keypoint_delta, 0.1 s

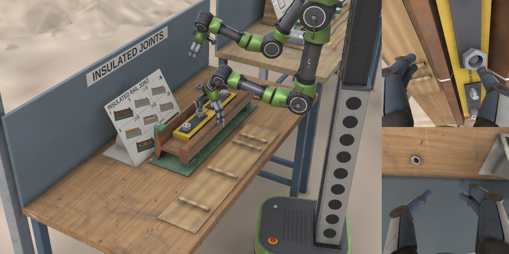R 19 1165 2506, -30 95 6, -34 -5 -94, 49, tips 0 -34 146, 12 33 147, -12 32 146. L 90 1270 2101, 0 100 0, -63 0 77, 116, tips 0 70 144, 12 -63 147, -12 -63 147. Base. Camera 1415, 0 54 84, 100 0 0

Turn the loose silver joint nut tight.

R502499500501501505498500496t500500500i500500500m500500500 L516501472506501495497500506t500492503i500500501m500500500 B500500500
